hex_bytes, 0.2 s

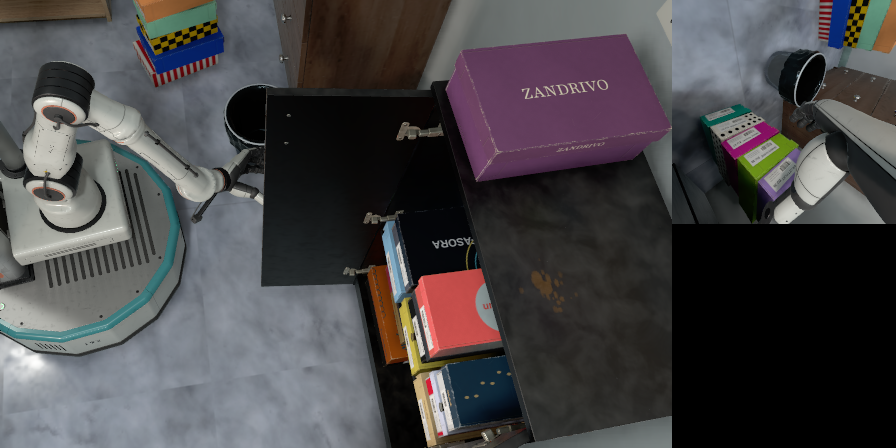R 6 1599 809, 88 48 -4, -20 44 88, 136, tips 21 -37 163, 30 169 163, 6 169 164, -18 171 159, -40 165 132. Base. Camera 1983, 11 91 40, 99 -12 0

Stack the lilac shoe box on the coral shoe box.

7288A482D7C180F9C70008008008007FF7E98148007E88138007E4810800800800800800800
